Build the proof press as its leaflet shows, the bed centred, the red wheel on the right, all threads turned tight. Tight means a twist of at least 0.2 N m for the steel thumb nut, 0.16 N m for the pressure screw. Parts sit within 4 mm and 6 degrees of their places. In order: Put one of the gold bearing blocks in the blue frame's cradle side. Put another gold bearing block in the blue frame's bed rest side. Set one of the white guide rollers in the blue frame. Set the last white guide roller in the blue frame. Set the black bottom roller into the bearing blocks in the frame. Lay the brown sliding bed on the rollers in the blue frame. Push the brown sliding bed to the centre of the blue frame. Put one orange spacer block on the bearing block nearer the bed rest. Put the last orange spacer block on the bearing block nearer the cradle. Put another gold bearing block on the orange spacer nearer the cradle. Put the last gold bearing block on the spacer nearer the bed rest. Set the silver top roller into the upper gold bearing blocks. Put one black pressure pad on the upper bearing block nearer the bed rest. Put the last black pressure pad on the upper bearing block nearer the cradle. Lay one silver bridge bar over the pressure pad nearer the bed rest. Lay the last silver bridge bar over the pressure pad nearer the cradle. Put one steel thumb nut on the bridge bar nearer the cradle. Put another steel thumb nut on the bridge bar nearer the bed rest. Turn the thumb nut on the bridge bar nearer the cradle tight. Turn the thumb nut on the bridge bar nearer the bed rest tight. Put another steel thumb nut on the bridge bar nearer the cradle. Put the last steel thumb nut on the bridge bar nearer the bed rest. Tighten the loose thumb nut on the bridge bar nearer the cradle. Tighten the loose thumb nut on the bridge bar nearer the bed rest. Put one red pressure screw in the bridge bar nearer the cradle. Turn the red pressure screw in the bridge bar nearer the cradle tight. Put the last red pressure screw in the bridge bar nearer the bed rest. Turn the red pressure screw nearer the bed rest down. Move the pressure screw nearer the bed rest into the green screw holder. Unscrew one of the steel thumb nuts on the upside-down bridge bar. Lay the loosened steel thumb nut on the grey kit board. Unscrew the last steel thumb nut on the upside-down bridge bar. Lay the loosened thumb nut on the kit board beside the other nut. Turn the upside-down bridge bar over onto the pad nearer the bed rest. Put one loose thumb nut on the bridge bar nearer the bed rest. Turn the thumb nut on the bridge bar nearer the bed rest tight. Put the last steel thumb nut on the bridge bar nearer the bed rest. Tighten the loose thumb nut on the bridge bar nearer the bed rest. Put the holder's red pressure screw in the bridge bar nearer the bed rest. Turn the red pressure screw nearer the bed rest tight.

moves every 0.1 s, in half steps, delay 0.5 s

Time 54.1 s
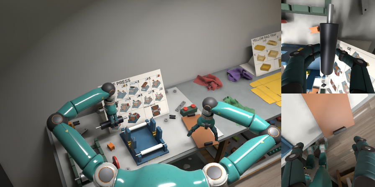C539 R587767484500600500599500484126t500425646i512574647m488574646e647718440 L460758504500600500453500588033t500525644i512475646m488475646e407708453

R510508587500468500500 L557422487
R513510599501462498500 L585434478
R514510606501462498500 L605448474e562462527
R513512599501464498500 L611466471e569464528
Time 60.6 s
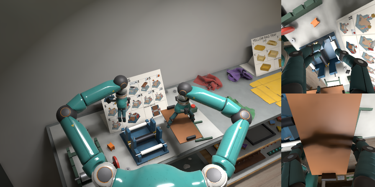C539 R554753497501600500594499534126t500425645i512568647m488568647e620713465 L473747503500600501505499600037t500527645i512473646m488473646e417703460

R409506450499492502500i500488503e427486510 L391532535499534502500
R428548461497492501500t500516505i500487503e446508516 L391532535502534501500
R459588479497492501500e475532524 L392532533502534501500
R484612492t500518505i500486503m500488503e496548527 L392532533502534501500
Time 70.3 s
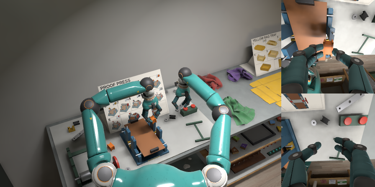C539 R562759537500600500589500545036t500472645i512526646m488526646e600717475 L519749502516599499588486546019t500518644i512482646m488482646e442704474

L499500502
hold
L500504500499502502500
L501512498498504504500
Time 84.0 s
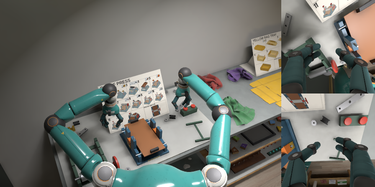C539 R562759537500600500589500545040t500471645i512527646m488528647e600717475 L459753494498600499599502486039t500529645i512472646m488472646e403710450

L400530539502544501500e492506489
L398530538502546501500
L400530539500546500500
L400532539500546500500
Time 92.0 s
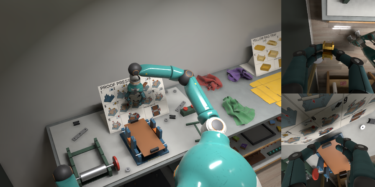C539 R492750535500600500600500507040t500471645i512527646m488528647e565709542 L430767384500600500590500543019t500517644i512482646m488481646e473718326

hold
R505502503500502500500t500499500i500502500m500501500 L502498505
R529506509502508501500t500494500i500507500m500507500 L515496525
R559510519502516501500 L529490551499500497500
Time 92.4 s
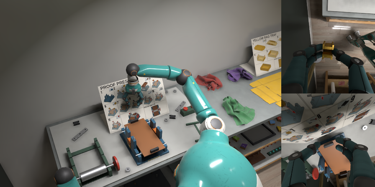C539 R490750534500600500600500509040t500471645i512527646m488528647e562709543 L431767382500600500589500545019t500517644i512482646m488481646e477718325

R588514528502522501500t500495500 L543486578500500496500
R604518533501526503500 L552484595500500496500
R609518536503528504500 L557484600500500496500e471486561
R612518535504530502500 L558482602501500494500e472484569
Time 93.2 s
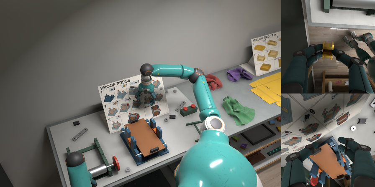C539 R511753541498600502599502490052t500465645i512534646m488534647e581712550 L442764401503600499589498545019t500517644i512482646m488481646e472717333

R600520550503532504500 L556482602503500495500e493484590
R587524563503536504500 L556484602502500496500
R553528585502538505500 L556484602502500496500
R517530601502540505500 L554484601501500494500
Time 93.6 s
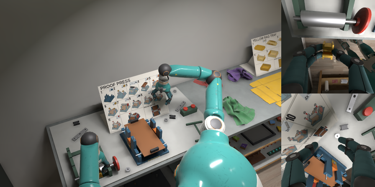C539 R536758549497600505595504468053t500465645i512534646m488534647e607716551 L454761424507600499589494545019t500517644i512482646m488481646e466713350

R484528605503536504500 L554484601
R459526605503532504500 L554484601502500496500e528486600
R449524604502530505500 L554484601503500495500e535488599
R445524602502528505500 L552486595e539496596
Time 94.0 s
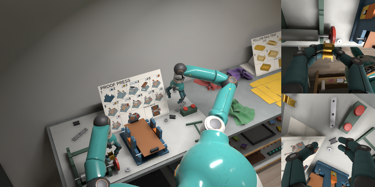C539 R556762562496600508583508445053t500465645i512534646m488534647e629722545 L467757447510599500589491545019t500518644i512483646m488482646e464710371

R443524601502528505500 L539504572501500498500e531504570
R447526594504526506500 L523518544501500498500
R459530567505518504500 L509514518
R473534538504510502500 L503504504
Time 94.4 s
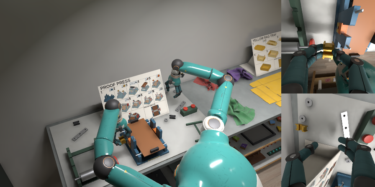C539 R552769585495599510565511425053t500465645i512534646m488534647e625721547 L479753469514599500588487545019t500518644i512483646m488482646e468708393

R485522517502506501500
hold
hold
hold
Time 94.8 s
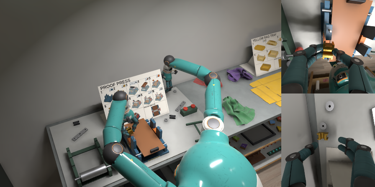C539 R541776608494599513547514413053t500465645i512534646m488534647e603721553 L486755483517599500588485545019t500518644i512483646m488482646e475709410

hold
hold
hold
hold
L498506499497496501500
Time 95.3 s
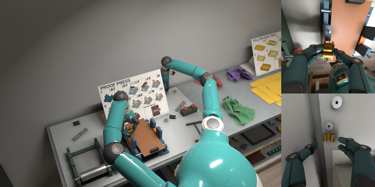C539 R540778610494599513544515412053t500465645i512534646m488534647e600722554 L487755483516599500588485545019t500518644i512483646m488482646e475709410

L499512497497492501500
L499512497
L500508500
L503504504
L504502506
L503502504504500502500
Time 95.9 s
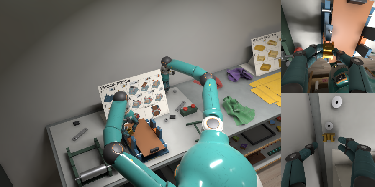C539 R539778610494599514544515412053t500465645i512534646m488534647e600722554 L486756483516599499587486547019t500518644i512483646m488482646e475709410

L503502499506500505500
L504504497506498512500
R500500500 L504506500503498517500
L503504499500500513500
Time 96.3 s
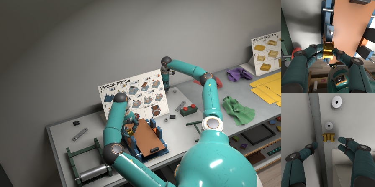C539 R539778610494599514544515412053t500465645i512534646m488534647e600722554 L487758483516599500586486548019t500518644i512483646m488482646e475710410

hold
hold
hold
hold
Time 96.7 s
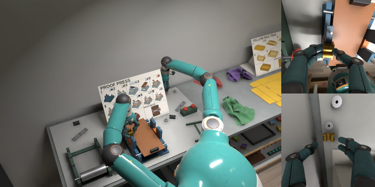C539 R539778610494599514544515412053t500465645i512534646m488534647e600722554 L487759483508600503587492549019t500518645i512483646m488482646e474708408

hold
L503500499
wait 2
L502524501497498507500
L502548501493498514500t500481492i500517493m500516494
R500500500 L502546501t500493498i500506498m500506498
L500528500498500504500t500501500i500499500m500499500
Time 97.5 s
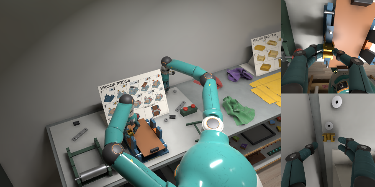C539 R539778610494599514544515412053t500465645i512534646m488534647e600722554 L487759483505600503587494548019t500518645i512483646m488482646e475708408

L501514498t500502500i500498500m500498500
Lt500503500i500497500m500497500
Lt500503500i500496500m500496500
Lt500505500i500495500m500495500
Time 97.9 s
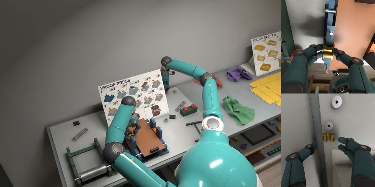C539 R539778610494599514544515412053t500465645i512534646m488534647e600722554 L487764483500600500587500549019t500518645i512483646m488482646e475709410

Li500495500
Lt500503500
R500504500
R504520502499502502500e503496499 Lt500501500
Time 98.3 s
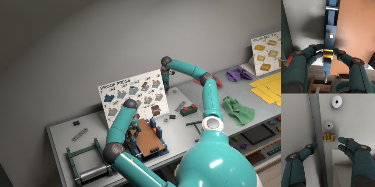C539 R539778610494599514544515412053t500465645i512534646m488534647e600722554 L487769483499600500587501549024t500521645i512480646m488479646e475710410

R507538503499504502500t500504500i500496500m500496500
R503542504t500512500i500488500m500488500
R500538504t500512500m500488500
R498522504t500511500i500489500m500489500
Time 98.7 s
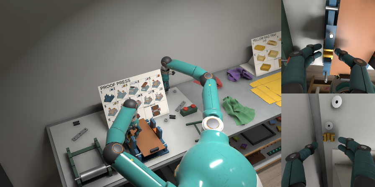C539 R539778610494599514544515412053t500465645i512534646m488534647e600722554 L487768483499600500587501549034t500526645i512475646m488475646e475710410

Rt500506498i500496499m500495499
Rt500516494i500489497m500488496
Rt500527488i500481493m500481493
Rt500527488i500481493m500481493
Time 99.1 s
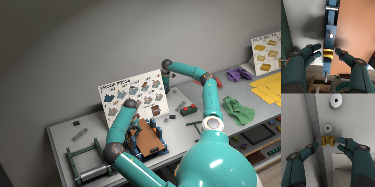C539 R540785610493599513543515411045t500468645i512530646m488531647e601723554 L487768483499600500587501549035t500527645i512474646m488474646e475710410

Rt500529487i500478492m500478492
R501498498 L499494502
R504476491 L499466502
R509456482 L497436496500496500500t500505500i500495500m500495500
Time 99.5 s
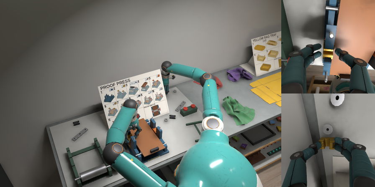C539 R540788611493599513543515411031t500475645i512523646m488523647e600723554 L487768483499600500587501549035t500527645i512474646m488474646e475710410

R514470471 L484434482500474500500t500511500i500489500m500489500
R518500466t500521492i500483495m500483495 L467452462500448500500e496466461
R510524478t500507498i500494499m500494499 L448478442500432500500e483474439
R503534493t500499500i500501500m500501500 L432500428501424498500e472488423
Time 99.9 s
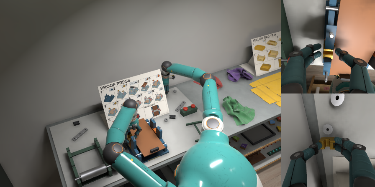C539 R540787611493599513543515411029t500477644i512523646m488523646e600723554 L487768483499600500587501549035t500527645i512474646m488474646e475710410

R498524499t500498500i500502500m500502500 L425514420501422498500
Rt500497500i500503500m500503500 L424518418500422500500
Rt500497500i500504500m500504500 L424518418500422500500
Rt500490500i500508500m500509500 L424520418498422499500
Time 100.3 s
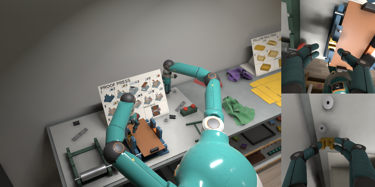C539 R543783605493599514543515411029t500477644i512523646m488523646e607722552 L484756479499600499575501566052t500535645i512466646m488467646e476704406

L424518418498422499500e491502430
L428520422500428500500e497500432
Rt500498501i500503500 L450526443500448500500e496508452
L472532467500470500500
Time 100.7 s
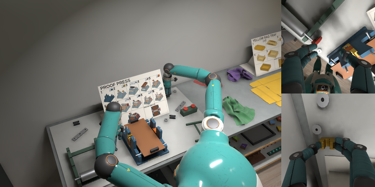C539 R543787604493599513543515411035t500474645i512526646m488526647e608722553 L468757462500600500526500597057t500538645i512464646m488464646e470702388

L488522488499486502500
hold
hold
hold
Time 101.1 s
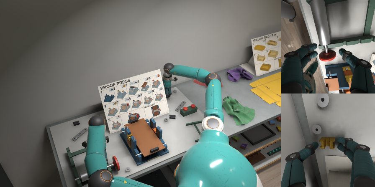C539 R543787604493599513543515411051t500465645i512533647m488534647e608722553 L452762444501600500468500595057t500538645i512464646m488464646e467703371

R500482500496522503500 L500500500
R499466502494544504500t500505500i500496500m500496500
R497468501491560505500t500506500i500495500m500495500
R496478500489572504500i500495500m500495500
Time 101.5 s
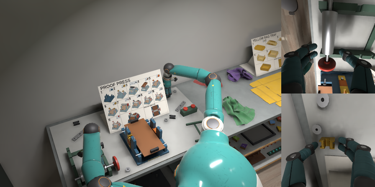C539 R543787604493599513543515411053t500465646i512534647m488534647e608722553 L448766440500600500455500589057t500538645i512464646m488464646e467705368

R497484501489578504500t500503499i500498500
R497484501489578504500t500509498i500494499m500493499
R497484501490578502500t500501500i500498500m500498500e480490500
R497486501491578500500
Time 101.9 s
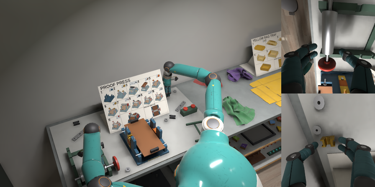C539 R543784604494599512527514405051t500465646i512534647m488534647e607722553 L448766440500600500455500589057t500538645i512464646m488464646e467705368

R497486501491578500500
R499492502491576500500t500498500
R497502501494564499500
R497512501496550498500
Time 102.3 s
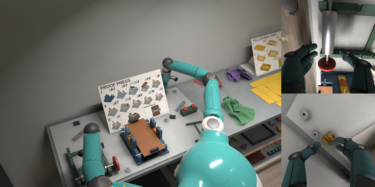C539 R542779604496600507471506405040t500472645i512529646m488529647e603722553 L448766440500600500455500589057t500538645i512464646m488464646e467705368

R500510500498528499500
R500504500
hold
hold
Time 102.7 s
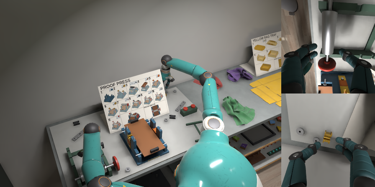C539 R542776604498600502422500437039t500472646i512528647m488527647e599721553 L448766440500600500455500589057t500538645i512464646m488464646e467705368

R502528501498498499500
R504556502t500504500i500496500m500495500
R503560504498500499500t500512500i500488500m500488500
R501546503t500512500i500488500m500487500
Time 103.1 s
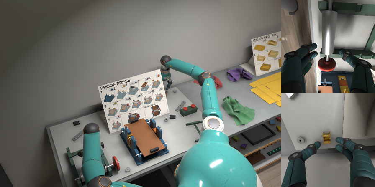C539 R542778604499600501410500457039t500471645i512528647m488527647e598721554 L448766440500600500455500589057t500538645i512464646m488464646e467705368

R500526500t500506500i500496500m500499500
Rt500506497i500496498m500495498
R501500498t500517492i500489495m500487494
R500494500t500526487i500480492m500478491
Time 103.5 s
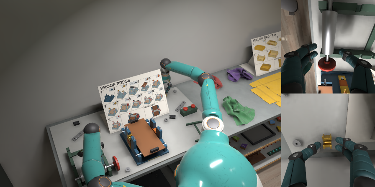C539 R542786605500600500410500457036t500473645i512526647m488525647e597723554 L448766440500600500455500589057t500538645i512464646m488464646e467705368

Rt500526487i500479492m500478491
Rt500526487i500479491m500477491
hold
hold
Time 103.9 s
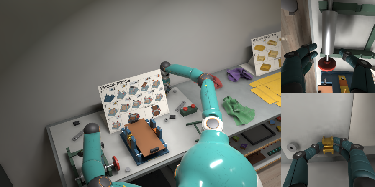C539 R542790605500600500410500457021t500480645i512519646m488519647e597724554 L448766440500600500455500589057t500538645i512464646m488464646e467705368

hold
hold
R502498501
hold
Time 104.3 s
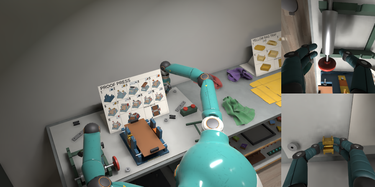C539 R542790605500600500410500457019t500482644i512518646m488517646e597724554 L448766440500600500455500589057t500538645i512464646m488464646e467705368

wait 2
R505462494500482500500
R514428484499462502500
R533418463498442504500
R553426439497426501500
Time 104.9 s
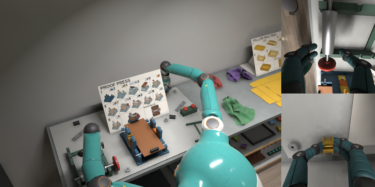C539 R543789605500600500410500457019t500482644i512518646m488517646e597724554 L448766440500600500455500589057t500538645i512464646m488464646e467705368

R567442423497422501500
R573456415498426504500
R575464412498428504500
R570466407498426504500e588520464
